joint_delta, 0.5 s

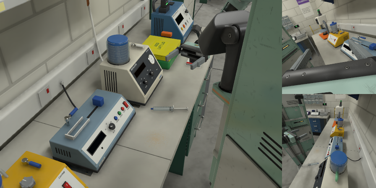R joints 15 39 15 118 61 88 30, 571 62 346, -38 92 -8, 92 38 -8, 110. Torso joints 860. Camera -237 578 862, 75 -33 -58, -40 -92 0

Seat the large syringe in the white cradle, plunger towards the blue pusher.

R502489504500502504510500 T465
